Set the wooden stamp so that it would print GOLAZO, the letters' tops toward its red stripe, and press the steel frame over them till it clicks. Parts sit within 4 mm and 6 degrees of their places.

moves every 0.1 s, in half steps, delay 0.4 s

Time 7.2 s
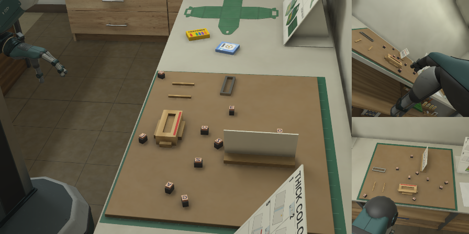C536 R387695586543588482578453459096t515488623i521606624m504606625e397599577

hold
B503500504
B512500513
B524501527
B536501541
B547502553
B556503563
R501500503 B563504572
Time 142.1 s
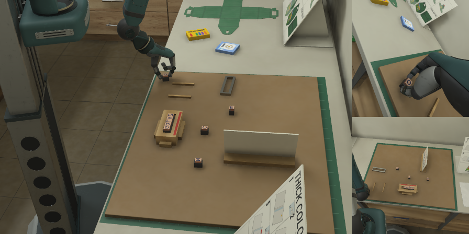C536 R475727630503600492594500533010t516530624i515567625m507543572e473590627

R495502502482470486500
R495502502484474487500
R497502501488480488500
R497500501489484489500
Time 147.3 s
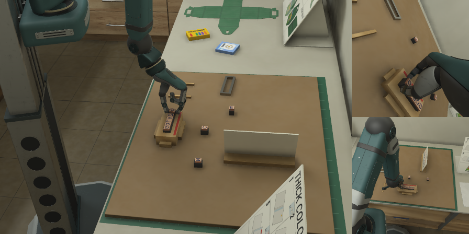C536 R482719564485596474599513494009t515530624i515566625m507544566e460576575

R495504502496500490500
R495504502496500494500t500505499
hold
R499502502
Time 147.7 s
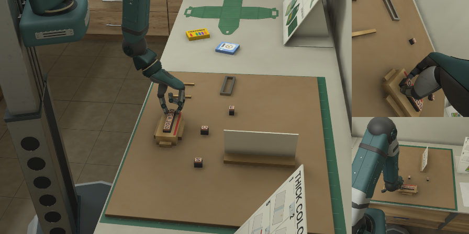C536 R481720564494595470600505494010t515530624i515565625m507544566e462579575

R500500500500500500500
R500500500
hold
Rt500503499i501496499
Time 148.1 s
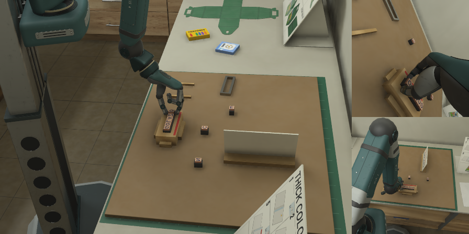C536 R481721564497595468600501494009t515530624i515566625m507544566e463582574

Rt500501500i500499500
Rt500499500i500501500
Rt500497500i500503500
Rt500495500i500505500
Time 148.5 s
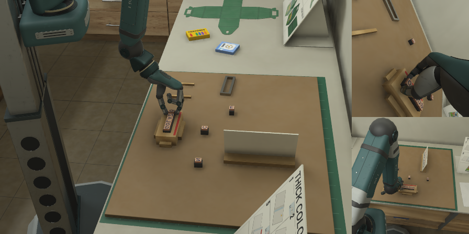C536 R481721564497595468600501494010t515530624i515566625m507544566e463582574

Rt500494500i500505500m500499503
Ri500502500m500500506
Rm499500506
Rm499500505
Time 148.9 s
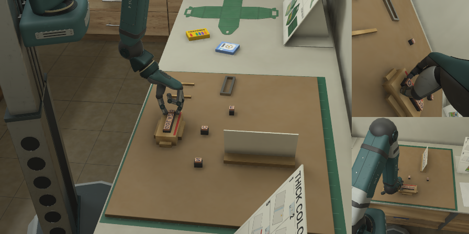C536 R481721564497595468600501494012t515529624i515567626m507544566e463582574

hold
hold
R502490501499500497500t501493500i500506500
R505482504499500493500
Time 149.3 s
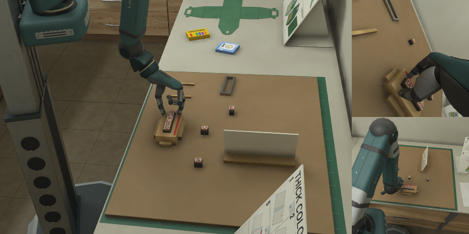C536 R481721564497595468600501494019t515523624i515571626m507543571e463582574

R512472514497500481500
R522468525494500467500t500498500
R538470540495500455500
R548476551497498445500
R561482561505496441500
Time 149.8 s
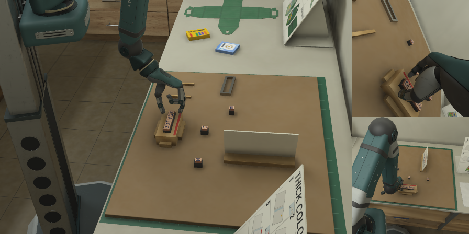C536 R481719565499595468600499494026t515518624i515576626m506543574e463581575

R569490568514494445500
R573496574523492460500
R575500575530492476500
R577504576535492489500
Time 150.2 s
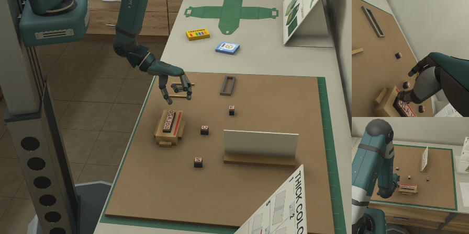C536 R489713571526590465595470494029t515516624i515577626m506543574e468587579

R578506577537492500500
R579510575538496518500
R578514572537498535500
R570520564534502549500
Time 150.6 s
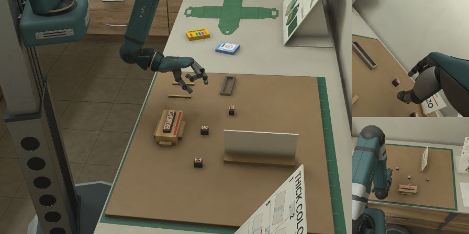C536 R504711586552583480583445491029t515516624i515577626m506543574e475597590

R561524556527504555500
R547528544519504552500
R534532532513504542500
R521530517506502526500
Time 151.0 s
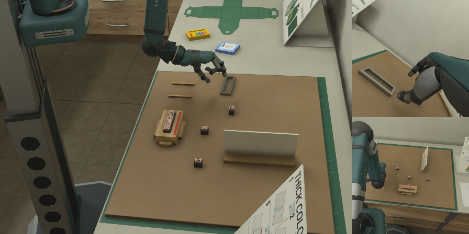C536 R520714601543590504589458481029t515516624i515577626m506543574e475590601

R508524508503502514500
R501514503
R500504500
hold
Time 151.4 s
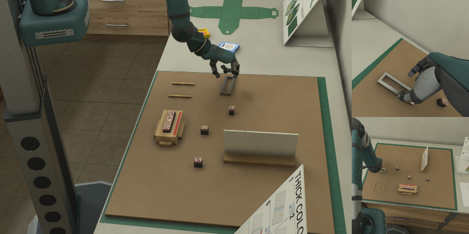C536 R530720611511598518596494474029t515516624i515577626m506543574e473586607

hold
R500506500
R501512498
R501520498
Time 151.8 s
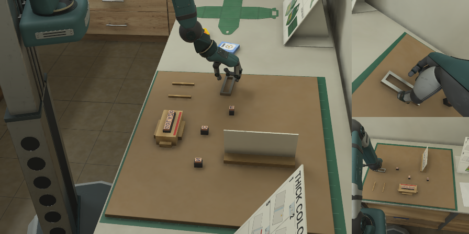C536 R530723613505598519596500473029t515516624i515577626m506543574e474588607

R498526499t500506500i500494500
R500524500
R500516500i500494500
R500508500t500505500i500494500
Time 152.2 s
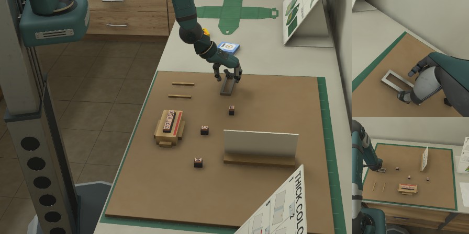C536 R531724612505598519596500473029t515516624i515577626m506543574e475589607

Rt500499500i500494500
Rt500502499i500497499
Rt500503499i500496499m500500498
R498500499498498499500i500497499m500500497
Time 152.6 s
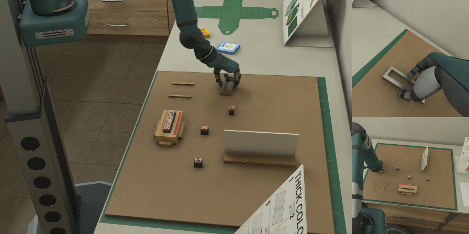C536 R530729612505598519596500473021t516521625i515572626m506543574e476593607

R500500500496494500500
R501500503490488502500m500500498
R501500503486480503500m500501498
R501500503483476504500
R502500505480472502500
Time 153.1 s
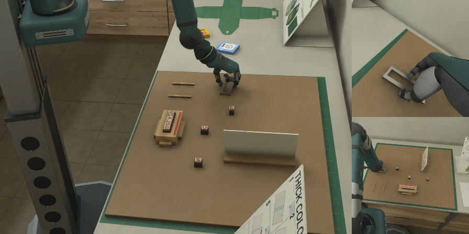C536 R530729612505598519596500474020t516521624i515570626m506543572e476593607

R502500505480470502500
R500500506478468501500
R500500506477468499500
R498500506477466497500
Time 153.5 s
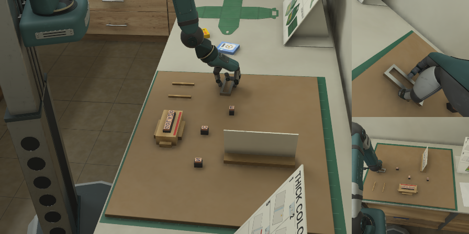C536 R530729612502599510599500486021t516521624i515570625m506544570e476593608

R498500506477468497500
R498500506478468495500
R498502506476468494500
R498502506477468493500
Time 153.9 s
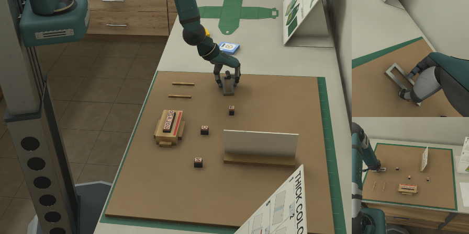C536 R531729613501600495600500508021t516521624i515570625m506544569e476592609

R496502505478470491500t498503500
R497502503478470491500
R497502503477472488500
R497502503478472486500
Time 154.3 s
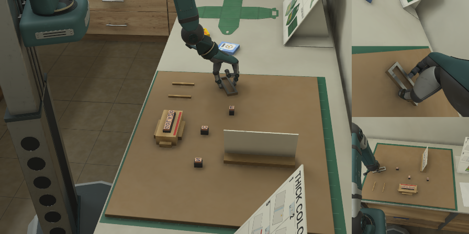C536 R530729613507598479595500531021t516521624i515570625m506544569e476593611

R494504504479476487500
R497502503483480489500
R497500501487486490500
R497494501
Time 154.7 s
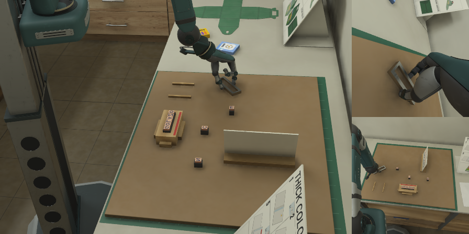C536 R530729613520592466586500550021t514521624i515570625m506544569e476594612

R500486500
R500472500
R500464500500500500500t501503499
R500468500
